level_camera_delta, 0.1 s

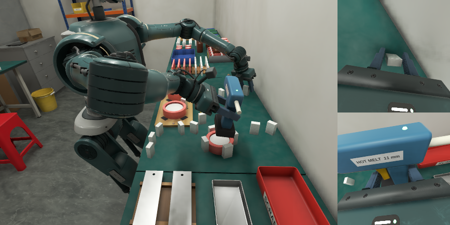R 176 336 527, 86 50 -9, -10 0 -99, 58. L 384 480 965, 36 93 8, 57 -16 -81, 45. Base. Camera 513, -4 52 85, 100 8 0

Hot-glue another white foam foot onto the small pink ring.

R500499500500500500498 L500499500500500500497
